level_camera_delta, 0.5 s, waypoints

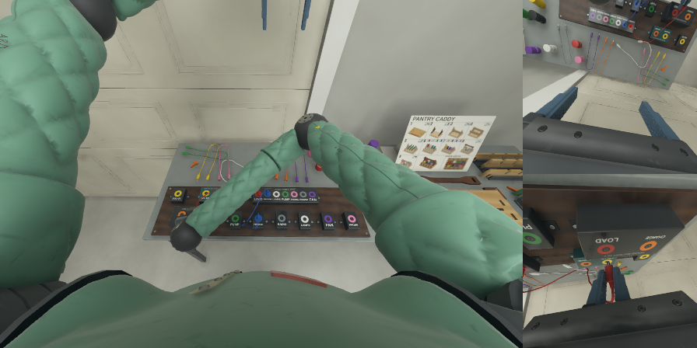R -255 682 296, -17 71 68, -97 0 -25, 13. L 71 183 701, 0 100 0, -100 0 0, 110. Base. Head 0 54. Camera 817, 0 82 58, 100 0 0

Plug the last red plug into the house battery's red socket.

R500528500500500500487 L500500500 B500500500 E500500
